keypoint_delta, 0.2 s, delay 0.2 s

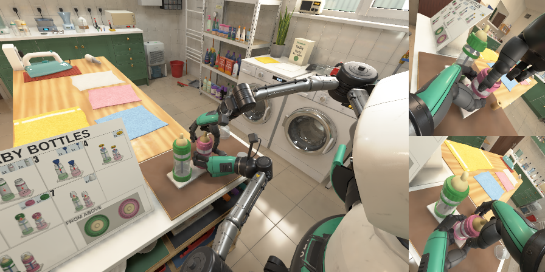R 27 431 525, 0 100 0, -89 0 45, 67, tips 15 6 124, 24 88 125, 6 88 126, -10 40 66, -21 39 59. L 31 480 522, -43 34 84, 89 0 46, 52, tips 15 -16 124, 23 -82 125, 6 -82 125, -10 -43 56, -22 -42 51. Base. Camera 1420, 4 61 79, 100 -6 0

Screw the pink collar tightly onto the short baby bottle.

R501500504505500559491498437t500500500i500500500m500501500r500500500l500500500 L500500500486500493513500507t502477496i499512499m500512498r500500500l500500500 B500500500
